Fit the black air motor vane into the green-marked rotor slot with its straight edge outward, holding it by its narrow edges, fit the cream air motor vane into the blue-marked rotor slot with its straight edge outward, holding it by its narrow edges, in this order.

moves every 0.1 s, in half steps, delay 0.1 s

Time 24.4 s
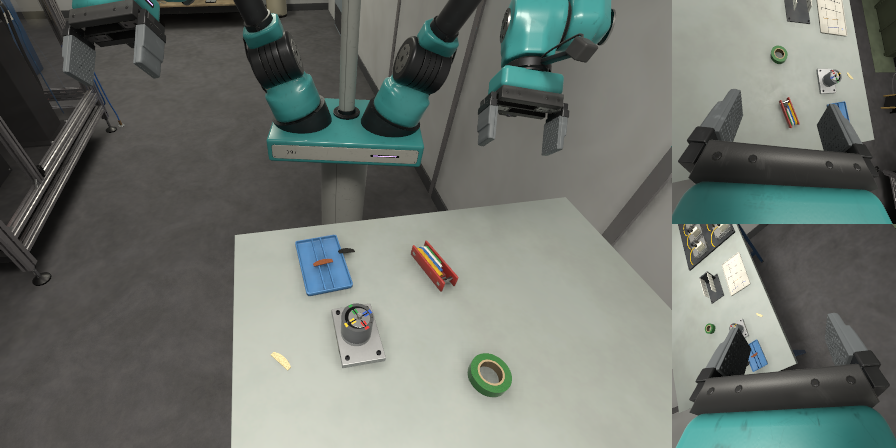C546 R427553368502561421402518512094 L571579368487563423401488507094

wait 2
L496502501499504496500
L492504499497508490500
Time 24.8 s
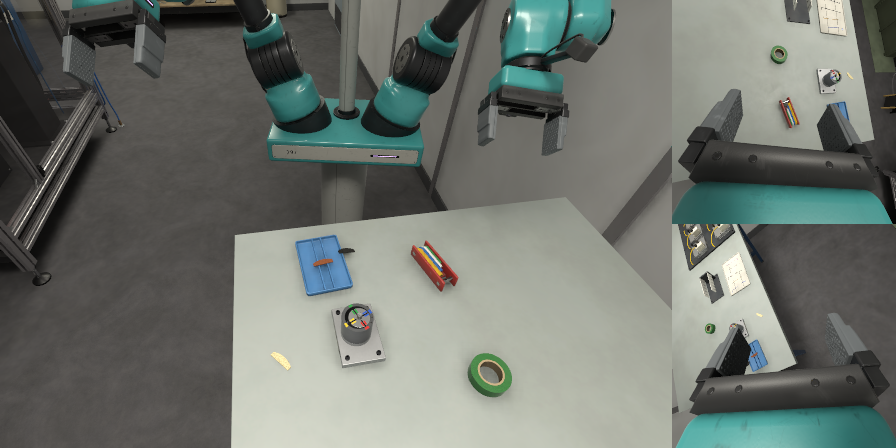C546 R427553368502561421402518512094 L571579368487563424401488507094

L488508498496514486500
L481510496495520480500
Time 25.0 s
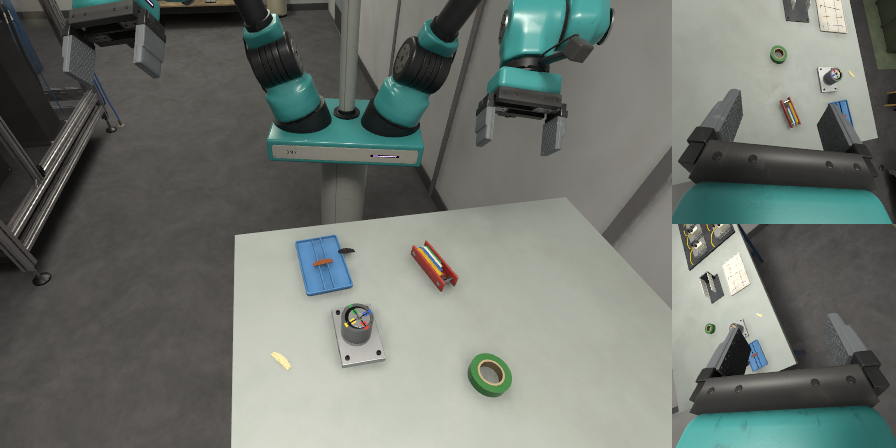C546 R427553368502561421402518512094 L570579368487563423401492511094

L475514497493526475500
L469516496490532471500
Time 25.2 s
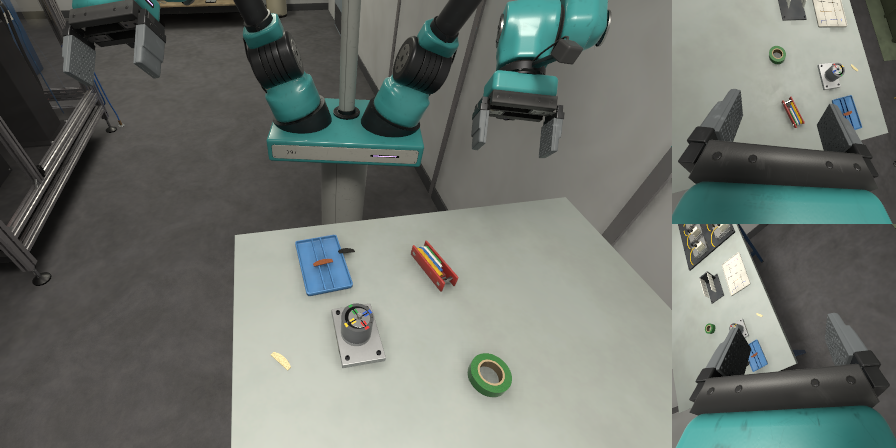C546 R427553368502561421402518512094 L569580367486562423402499518094

L465518496488536467500
L463520497488538465500
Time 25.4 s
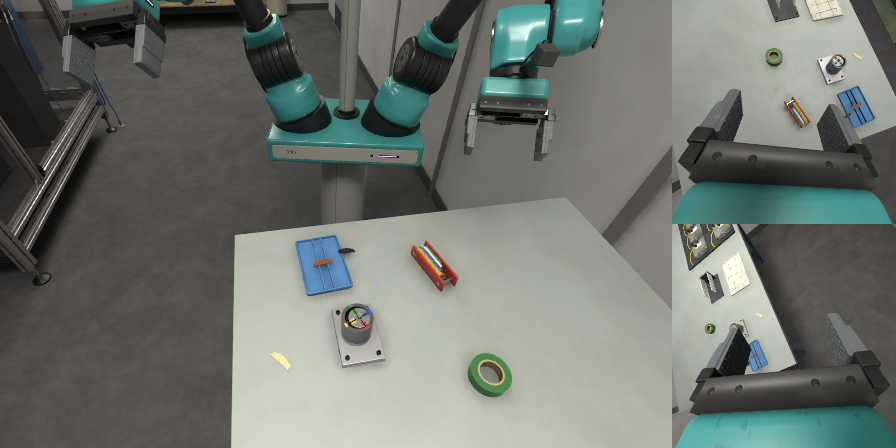C546 R427553368502561421402518512094 L564582367482561422407514533094

L459522497485542462500
L455522498485546460500
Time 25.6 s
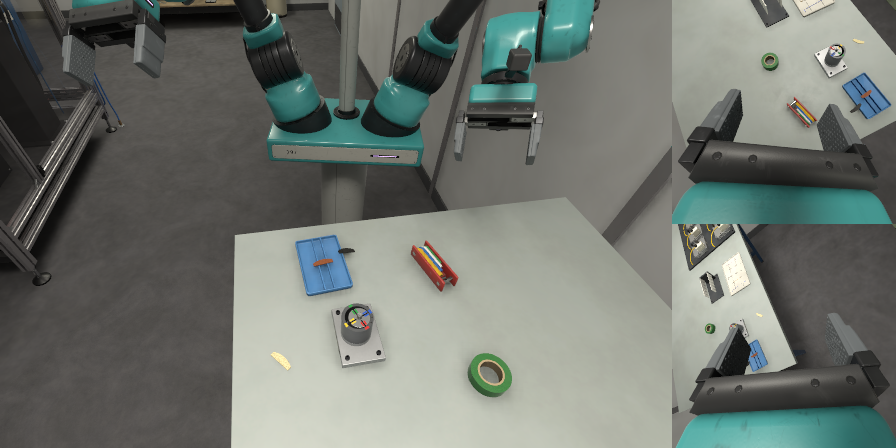C546 R427553368502561421402518512094 L561584367480559422413525542094

L452524500483550458500
L452526500483550458500
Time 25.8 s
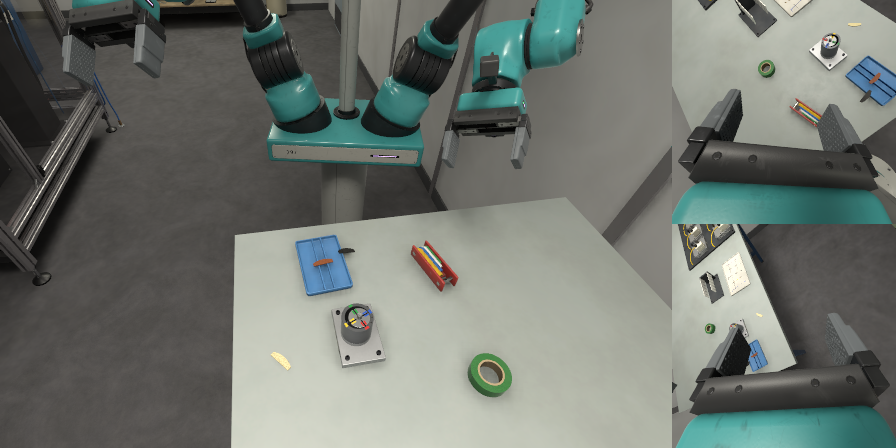C546 R427553368501561421402518512094 L555587367474558423431545557094

L456524502483550460500
L454524502483550460500
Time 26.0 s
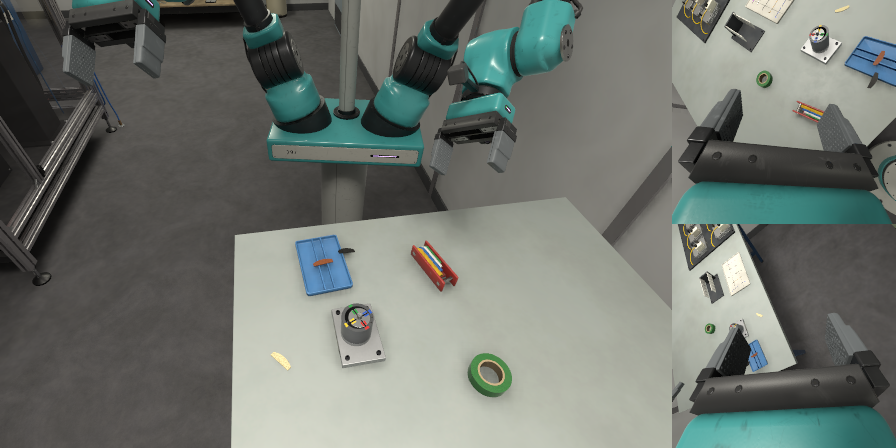C546 R427553368501561421402518512094 L550590367468557424451559565094

L456524504483550460500
L458524505483550464500
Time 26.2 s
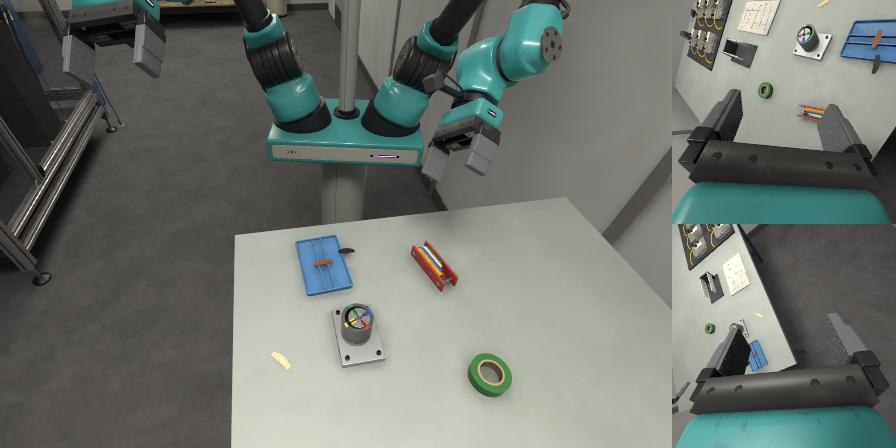C546 R427553368501561421402518512094 L546592367463556426468567567094

L462522505484546468500
L464520505484542470500
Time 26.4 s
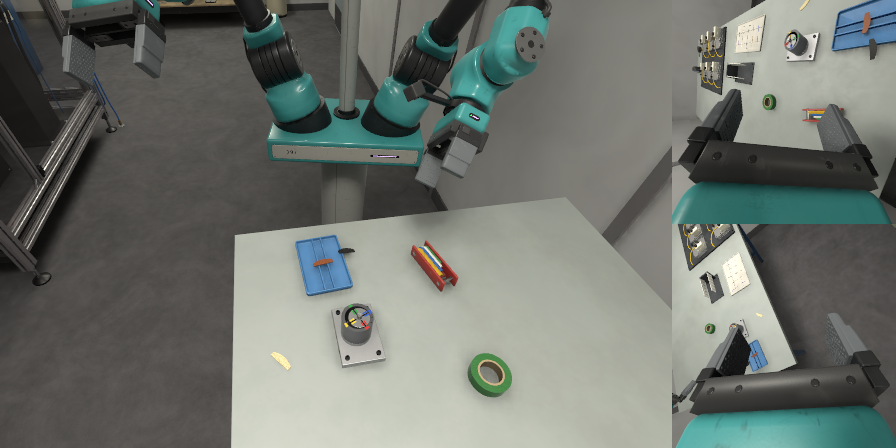C546 R427553368501561421402518512094 L542594368457557430492575566094

L468520504484538472500
L474516505487534475500
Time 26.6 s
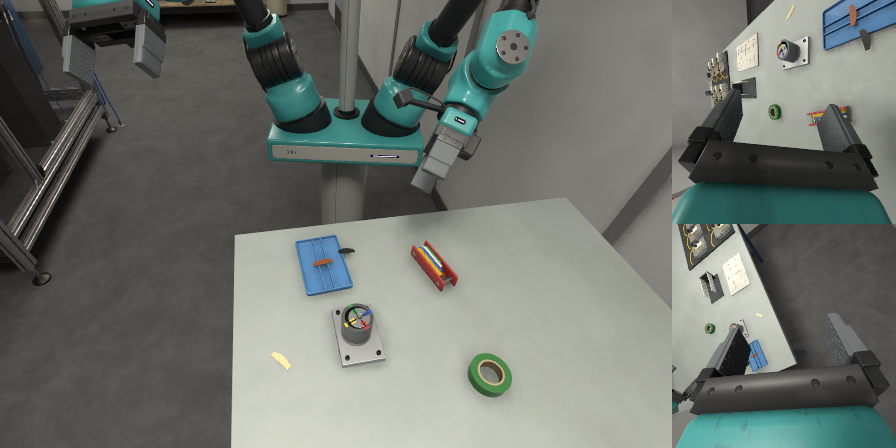C546 R427553368501561421402518512094 L537597368452558434515579559094

L478514505489528479500
L484510504492522485500
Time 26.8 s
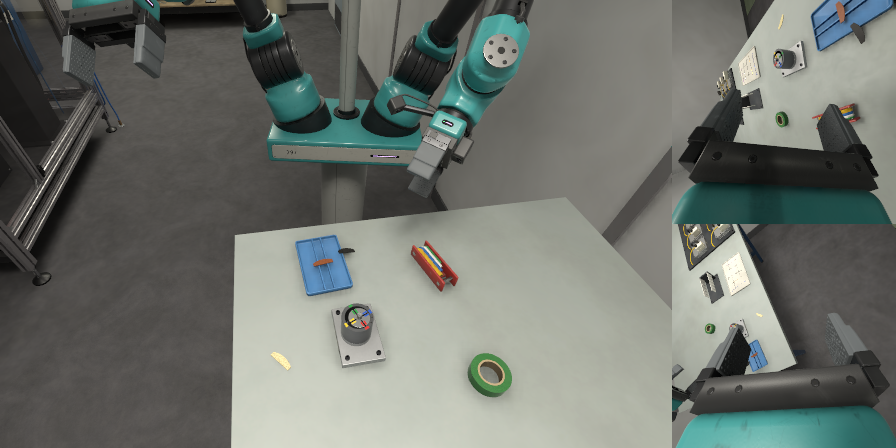C546 R427553368502561421402518512094 L534599369449559438530580552094

L488508502495516491500
L492504501497508494500
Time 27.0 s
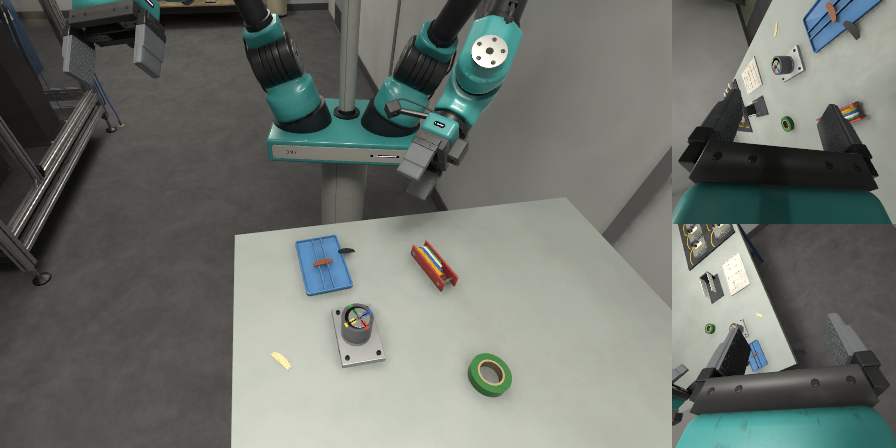C546 R427553368502561421402518512094 L533600369448560439536580548094

hold
hold
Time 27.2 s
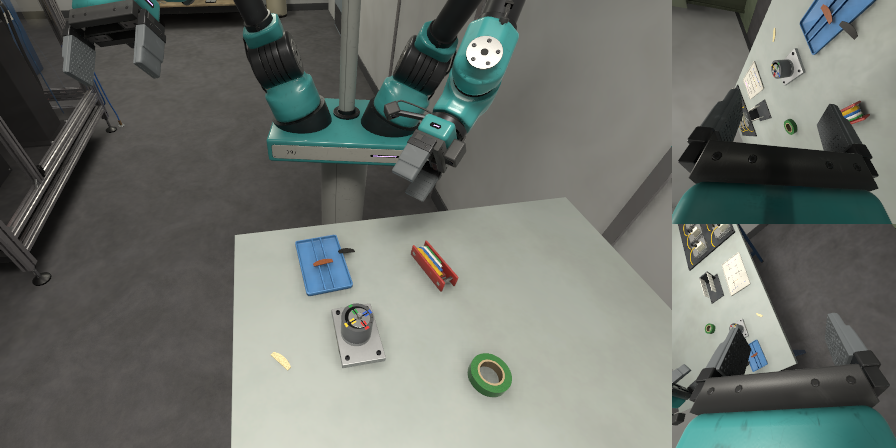C546 R427553368502561421402518512094 L532600369447560440539580545094

L500500500500500500500
hold
L500500500500502500500
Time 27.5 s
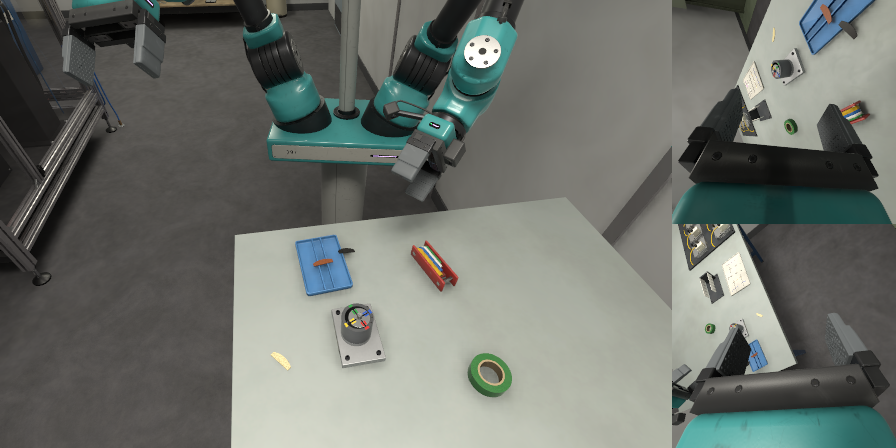C546 R427553368502561421402518512094 L532600369447560440540580545094

L498504500497508494500
L492508501492518487500
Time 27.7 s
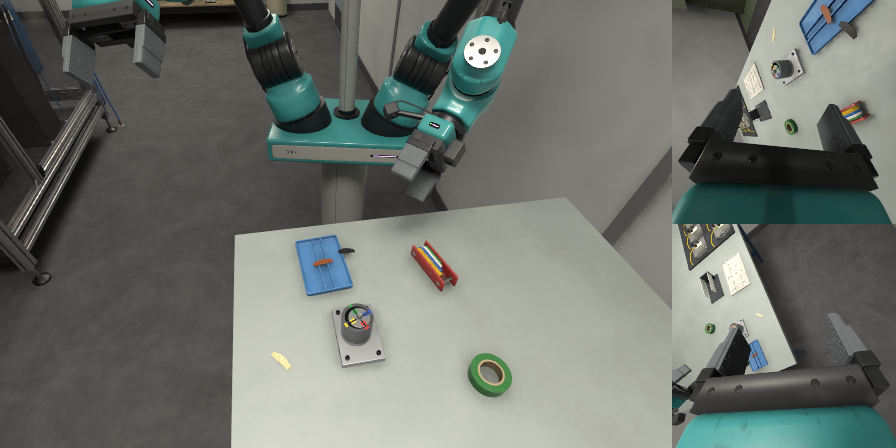C546 R427553368502561421402518512094 L532600369447560441541580545094

L482514504485536476500
L476520505477550465460
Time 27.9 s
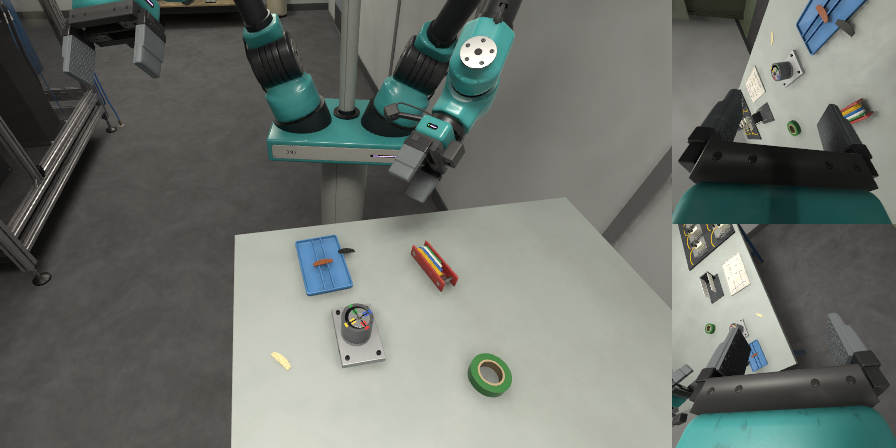C546 R427553368502561421402518512094 L531601370445562444550578537094

L472524504475560459460
L470528504474564457460
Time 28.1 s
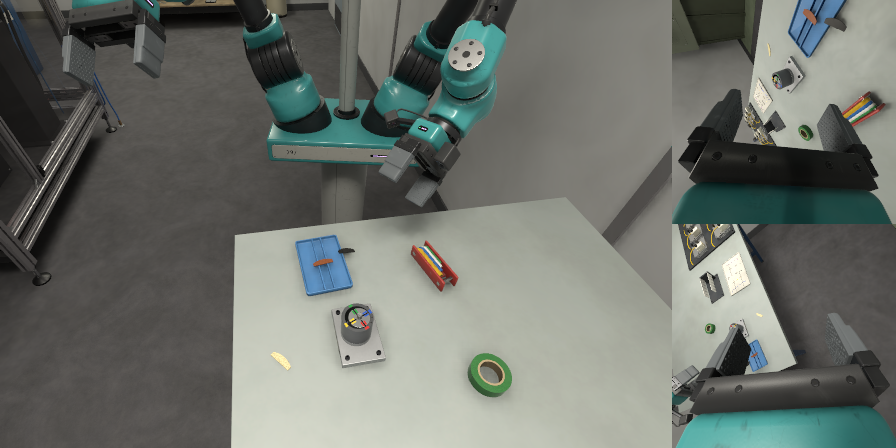C546 R427553368502561421402518512094 L528604370443565449567572517088

L472530504477564459462
L472530504477566459500
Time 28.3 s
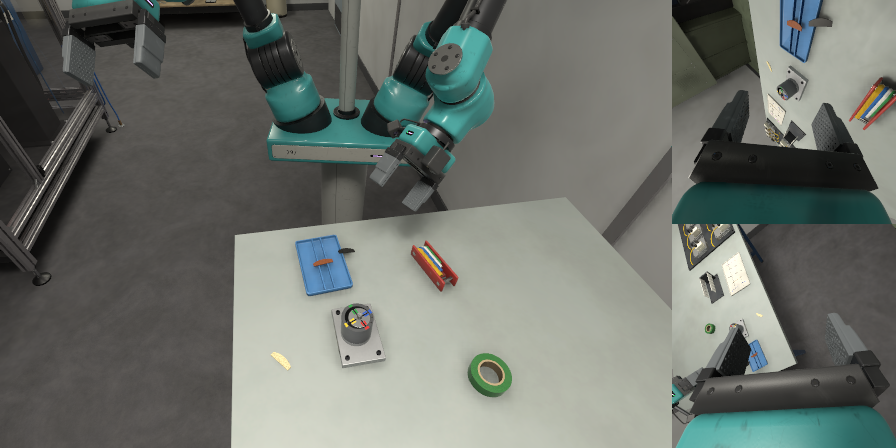C546 R427553368501561421402518512094 L525607371442569457579561491070

L474532503477566459500
L474534503477566459500
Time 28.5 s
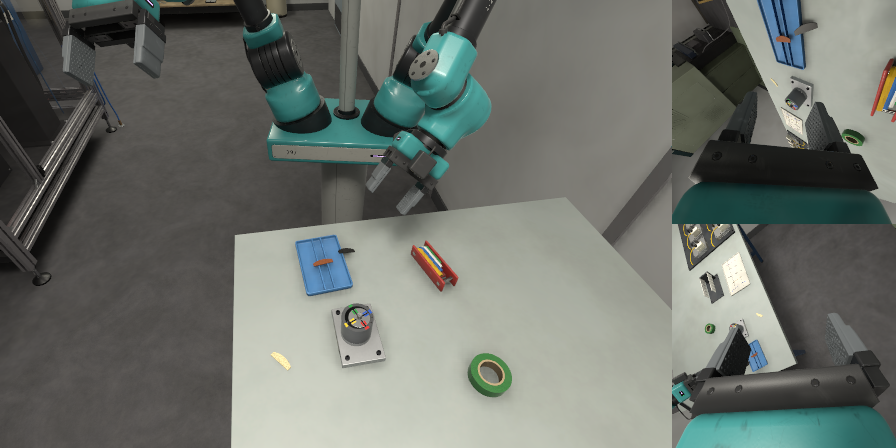C546 R427553368501561421402518512094 L522610371443575466582546466052

L474540503479568458500
L474544503481566460500
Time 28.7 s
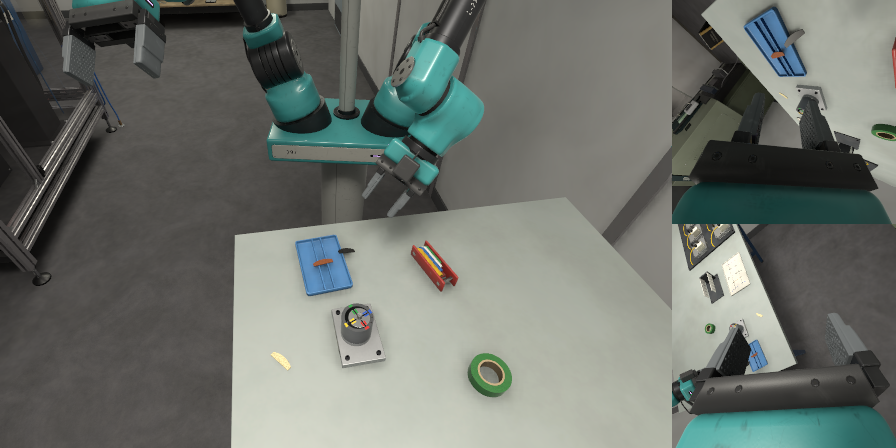C546 R427553368501561421402518512094 L520613371446579471578533447045

L472554504485564460500
L472568504489562463500
